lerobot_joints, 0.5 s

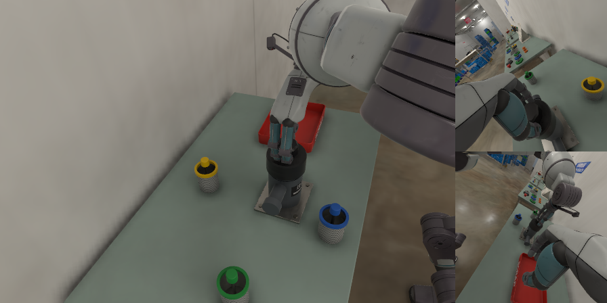R joints 122 76 -61 130 115 -73 -13, 517 -228 1044, 0 1 -100, 34 94 1, 40, tips 21 28 153, 30 88 155, 6 88 154. L joints 156 28 -113 115 98 -107 158, 646 106 964, 0 0 -100, -18 -98 0, 50, tips 22 -22 153, 30 -93 155, 5 -91 155. Torso joints 291. Camera 593 670 1448, 25 -71 -66, -96 -25 -9
{"right_j1.pos": 121.9, "right_j2.pos": 76.4, "right_j3.pos": -60.7, "right_j4.pos": 130.2, "right_j5.pos": 114.9, "right_j6.pos": -73.4, "right_j7.pos": -13.2, "right_grip.pos": 33, "right_thumb_x.pos": 21.5, "right_thumb_y.pos": 27.7, "right_thumb_z.pos": 153.3, "right_index_x.pos": 29.7, "right_index_y.pos": 88.0, "right_index_z.pos": 154.5, "right_middle_x.pos": 5.9, "right_middle_y.pos": 88.0, "right_middle_z.pos": 154.5, "left_j1.pos": 155.5, "left_j2.pos": 27.7, "left_j3.pos": -112.8, "left_j4.pos": 114.6, "left_j5.pos": 97.7, "left_j6.pos": -107.5, "left_j7.pos": 157.8, "left_grip.pos": 42, "left_thumb_x.pos": 21.8, "left_thumb_y.pos": -21.8, "left_thumb_z.pos": 153.3, "left_index_x.pos": 29.7, "left_index_y.pos": -93.2, "left_index_z.pos": 154.7, "left_middle_x.pos": 5.1, "left_middle_y.pos": -91.1, "left_middle_z.pos": 155.0, "t1.pos": 290.6}

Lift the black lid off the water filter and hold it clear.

{"right_j1.pos": 122.1, "right_j2.pos": 76.3, "right_j3.pos": -60.7, "right_j4.pos": 130.1, "right_j5.pos": 115.0, "right_j6.pos": -73.6, "right_j7.pos": -13.0, "right_grip.pos": 33, "right_thumb_x.pos": 21.4, "right_thumb_y.pos": 28.0, "right_thumb_z.pos": 153.3, "right_index_x.pos": 29.7, "right_index_y.pos": 87.9, "right_index_z.pos": 155.0, "right_middle_x.pos": 5.9, "right_middle_y.pos": 87.9, "right_middle_z.pos": 154.5, "left_j1.pos": 155.2, "left_j2.pos": 40.8, "left_j3.pos": -109.3, "left_j4.pos": 128.6, "left_j5.pos": 72.9, "left_j6.pos": -89.8, "left_j7.pos": 110.9, "left_grip.pos": 51, "left_thumb_x.pos": 21.7, "left_thumb_y.pos": -17.9, "left_thumb_z.pos": 153.3, "left_index_x.pos": 29.7, "left_index_y.pos": -98.3, "left_index_z.pos": 154.7, "left_middle_x.pos": 5.4, "left_middle_y.pos": -99.1, "left_middle_z.pos": 154.1, "t1.pos": 289.1}
